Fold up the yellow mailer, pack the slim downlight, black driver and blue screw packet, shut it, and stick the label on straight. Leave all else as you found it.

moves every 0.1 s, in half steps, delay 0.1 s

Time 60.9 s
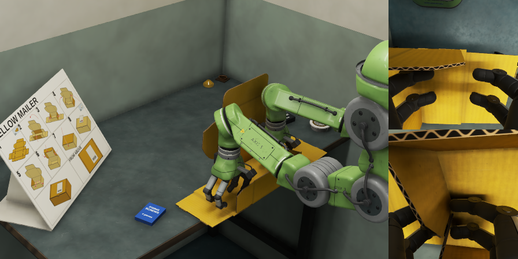C530 R571761662509599512430515430001t518487628i518503626m482503621r482486629e632695616 L529756605503600498430501429048t519532631i518468631m482469630r482531631e578698549

L445502413493508483500
Re500506500 L499504412495510486500e505508466
L551508416501512490500
L582508429506514495500
L593510468508514495500
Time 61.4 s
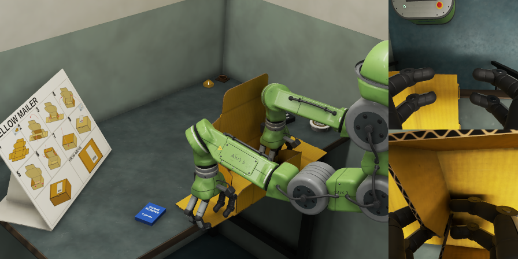C530 R571761662509599512430515430001t518487628i518503626m482503621r482486629e632695616 L522757583514599495425508434048t519532631i518468631m482469630r482531631e576699541

L588516528507510493500
L543516564508506499500
L472512568517504511500
L432506567519502516500
L436502573511500511500
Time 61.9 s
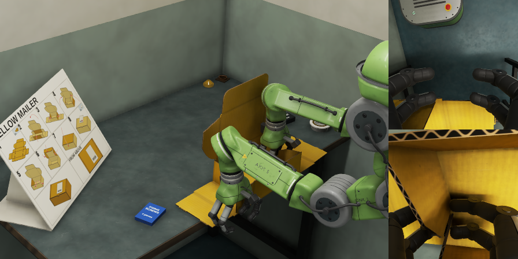C530 R571761662509599512430515430001t518487628i518503626m482503621r482486629e632695616 L533760589511599506419513442048t519532631i518468631m482469630r482531631e583703538

L465498585
L498498596m500499501
L506496569
L489494513
L472490470503506506500
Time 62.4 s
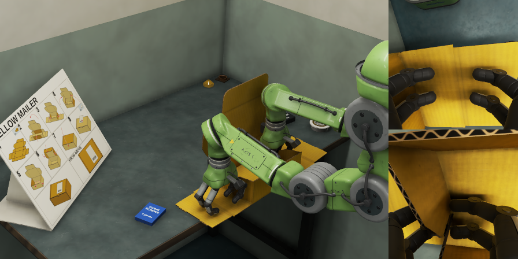C530 R571761662509599512431515430001t518487628i518503626m482503621r482486629e632695616 L527760607509599508419512443048t519532631i518468631m482469631r482531631e576701548

L468492449503518514500
L474494446504536524500
L481498442507552535500
L489500439508562543500
L493502437508566545500
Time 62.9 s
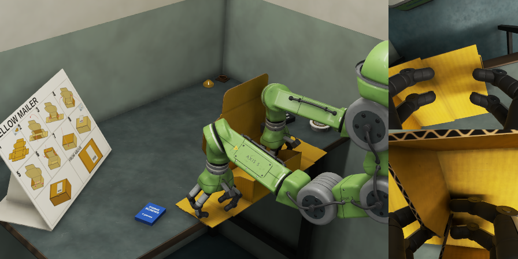C530 R571761662509599512430515430001t518487628i518503626m482503621r482486629e632695616 L520758595492599513405497468048t519532631i518468631m482468631r482531631e586708536

L495504437508566545500
L495506437508566545500
L496504451505552537500
L498502476502526520500
hold
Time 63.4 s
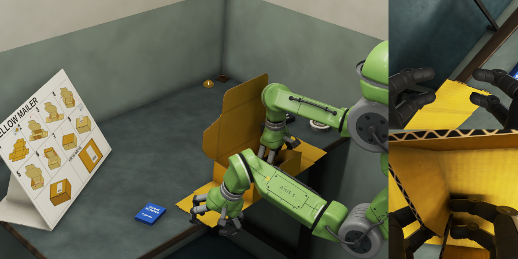C530 R571761662509599512430515430001t518487628i518503626m482503621r482486629e632695616 L519758581470591529408465516048t519532631i518468631m482468631r482531631e602713523

hold
hold
hold
L498528502
L494552505
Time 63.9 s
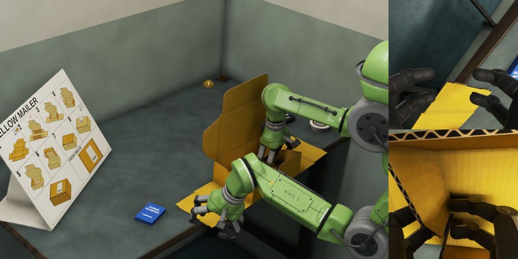C530 R571761662509599512430515430001t518487628i518503626m482503621r482486629e632695616 L519759581468590531409462518048t519532631i518468631m482468631r482531631e603714522

L478544520
L465512535
L473472530500502500500
L491442515
L507420513504504494500
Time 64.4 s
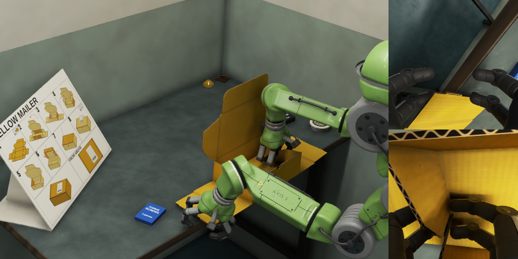C530 R571761662509599512431515430001t518487628i518503626m482503621r482486629e632695616 L513761586469590531409462519048t519532631i518468631m482468631r482531631e598715526

L516412521509506489500t500500499m500501499
L527414532514510479500
L536420545516514471500
L545430556515516465500
L555442565509514461500m500501499
